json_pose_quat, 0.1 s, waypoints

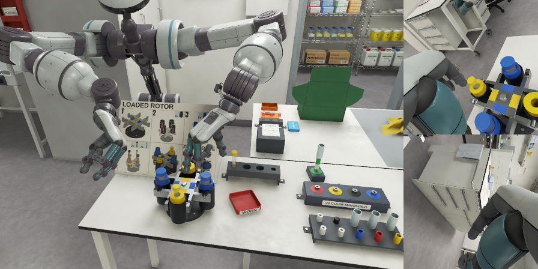R 897 151 245, 77 -37 -53, 42 91 -1, 16, tips 22 33 153, 23 84 155, 9 54 93. L 757 443 205, 1 -1 -100, -72 69 -1, 85, tips 21 14 152, 22 -129 153, 8 -54 94. Base. Camera 1454 551 698, -86 -14 -50, -15 99 -3
{"right": {"position": [0.897, 0.151, 0.245], "rotation": [0.475, 0.188, 0.853, -0.110], "gripper": 0.016, "thumb": [0.022, 0.033, 0.153], "index": [0.023, 0.084, 0.155], "middle": [0.009, 0.054, 0.093]}, "left": {"position": [0.757, 0.443, 0.205], "rotation": [0.001, -0.393, 0.920, -0.007], "gripper": 0.085, "thumb": [0.021, 0.014, 0.152], "index": [0.022, -0.129, 0.153], "middle": [0.008, -0.054, 0.094]}, "base": [0.000, 0.000, 0.000]}

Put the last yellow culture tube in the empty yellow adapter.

{"right": {"position": [0.896, 0.150, 0.244], "rotation": [0.475, 0.185, 0.854, -0.109], "gripper": 0.015, "thumb": [0.022, 0.032, 0.153], "index": [0.023, 0.083, 0.155], "middle": [0.008, 0.055, 0.092]}, "left": {"position": [0.734, 0.460, 0.195], "gripper": 0.065, "thumb": [0.021, 0.000, 0.154], "index": [0.021, -0.113, 0.155], "middle": [0.008, -0.054, 0.093]}}
